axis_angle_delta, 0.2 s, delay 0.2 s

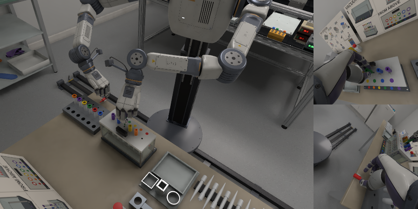R 425 -328 846, 0 0 -100, 21 98 0, 13, tips 15 27 125, 15 67 126, 6 43 74, -10 41 66, -22 39 59. L 610 -106 975, 0 1 -100, -99 -13 0, 4, tips 15 -37 124, 24 -56 125, 6 -56 125, -10 -43 56, -22 -42 51. Camera 1085 157 1593, -68 -20 -71, -37 92 9

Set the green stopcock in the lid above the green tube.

right position: 0.0 0.0 -0.1; rotation: 0.64 -0.08 -0.76 0.4; thumb: 0.0 -0.1 0.0; index: 0.0 0.0 0.0; middle: 0.0 0.0 -0.1; ring: 0.0 0.0 0.0; little: 0.0 0.0 0.0
left position: 0.0 0.0 -0.1; rotation: 0.68 -0.73 -0.09 0.1; gripper: 0.0; thumb: 0.0 -1.1 -0.3; index: -0.2 0.5 -0.2; middle: 0.0 0.5 -0.2; ring: 0.0 0.0 0.0; little: 0.1 0.1 0.1
